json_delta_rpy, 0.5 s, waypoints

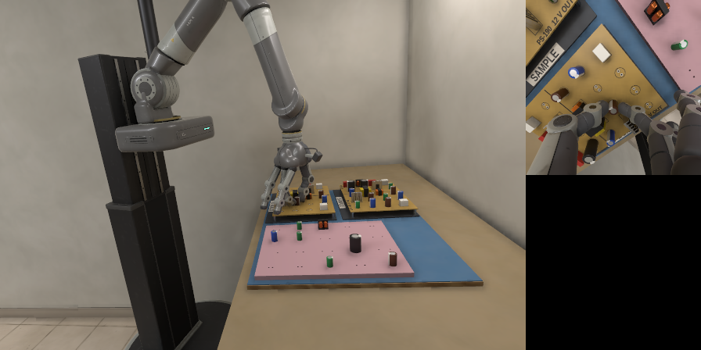R 487 56 61, 0 1 -100, -46 -89 0, 14, tips 0 -19 176, 30 106 170, 0 18 178, -30 106 171. Base. Camera 780 -785 381, -42 87 -26, 91 40 -10

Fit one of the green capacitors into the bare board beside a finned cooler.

{"arm": {"position": {"x": -0.4, "y": 0.3, "z": -0.1}, "grip": 0.14, "thumb": {"thumb_x": 0.0, "thumb_y": -3.6, "thumb_z": 0.0}, "index": {"index_x": 0.0, "index_y": 12.8, "index_z": -8.7}, "middle": {"middle_x": 0.0, "middle_y": 3.0, "middle_z": 0.0}, "ring": {"ring_x": 0.0, "ring_y": 12.3, "ring_z": -8.2}}}
